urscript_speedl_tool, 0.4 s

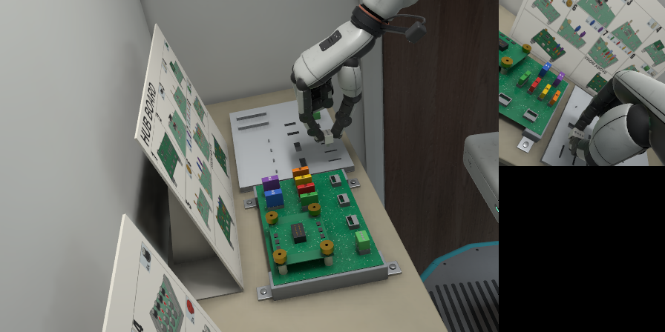R 63 489 785, -4 100 0, -100 -4 -7, 2, tips 21 51 176, 23 82 178, 9 65 89, -15 60 80, -31 59 72. Camera 561, -10 57 82, 99 17 0

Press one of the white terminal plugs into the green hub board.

speedl(in_tool([0.230, 0.005, 0.007, 0.00, 0.00, 0.04]), a=5)
rq_move(255)
set_thumb([0.000, 0.000, 0.000])
set_index([0.000, 0.000, 0.000])
set_middle([0.000, 0.000, 0.000])
set_ring([0.000, 0.000, 0.000])
set_little([0.000, 0.000, 0.000])
